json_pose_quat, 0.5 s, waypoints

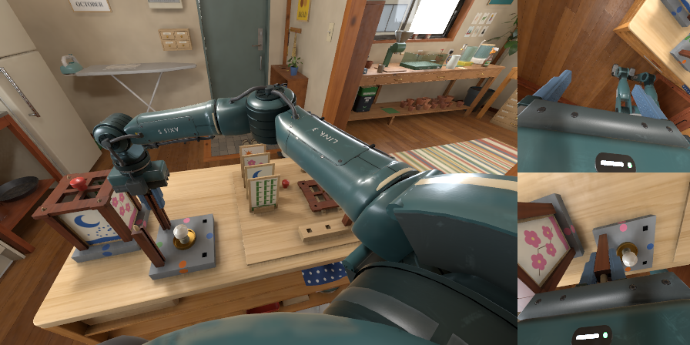R 534 -18 138, 0 0 -100, -39 -92 0, 20. L 352 385 342, 0 0 -100, 0 -100 0, 110. Base. Head -35 40. Camera 99 -49 529, 63 -44 -64, -57 -82 0
{"right": {"position": [0.534, -0.018, 0.138], "rotation": [0.000, -0.980, 0.200, 0.001], "gripper": 0.020}, "left": {"position": [0.352, 0.385, 0.342], "rotation": [0.000, -1.000, -0.001, 0.000], "gripper": 0.110}, "base": [0.000, 0.000, 0.000], "head": [-0.610, 0.697]}

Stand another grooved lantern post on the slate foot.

{"right": {"position": [0.534, -0.018, 0.137], "rotation": [0.000, -0.980, 0.200, 0.000], "gripper": 0.032}}
